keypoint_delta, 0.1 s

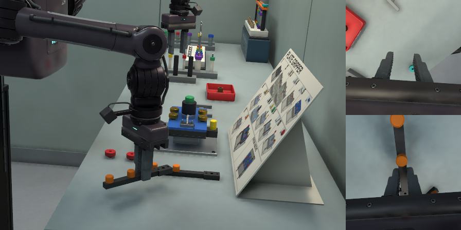R -35 477 1026, 1 100 0, -60 0 80, 13. L 35 342 1726, 0 100 0, -83 0 -56, 36. Base. Camera 525, 2 32 95, 100 -6 0

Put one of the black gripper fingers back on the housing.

R504458527490500509508500490 L500500500499500500499500500 B500500500
